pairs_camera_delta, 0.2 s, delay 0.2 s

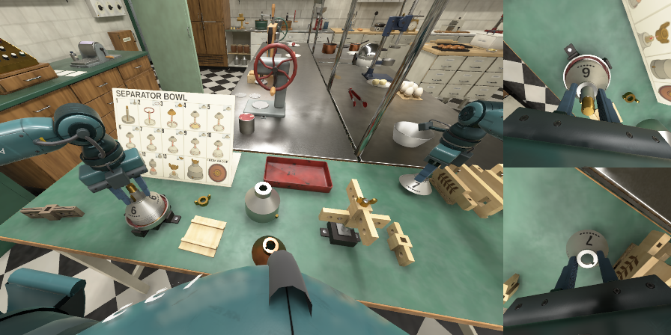R 552 25 558, 0 72 69, 84 -38 39, 37. L -302 72 455, 1 72 70, 82 -41 41, 37. Base. Camera 1355, 0 -72 -69

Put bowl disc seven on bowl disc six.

R: position x=-1 y=-58 z=-55 rotation rx=+0.0 ry=+0.0 rz=+0.0 grip=-10 | L: position x=-1 y=+0 z=+0 grip=-9 | base forward=+0 left=+0 turn_left=+0.0
